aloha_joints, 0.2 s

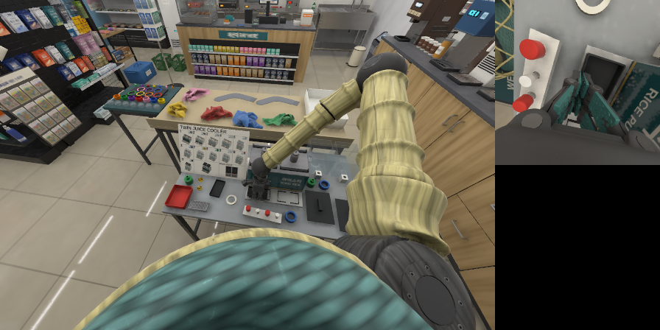R joints 108 43 30 126 -107 -42 22, 515 -232 61, -3 4 -100, 87 -49 -4, 2. Torso joints 725. Base. Head -21 50. Camera 122 -27 850, 60 -23 -77, -35 -94 0
[1.888, 0.745, 0.515, 2.196, -1.874, -0.727, 0.384, 0.02, 0.725, 0.000, 0.000, 0.000, -0.362, 0.880]

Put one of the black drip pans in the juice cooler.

[1.890, 0.776, 0.494, 2.159, -1.794, -0.671, 0.265, 0.00, 0.725, 0.000, 0.000, 0.001, -0.360, 0.880]
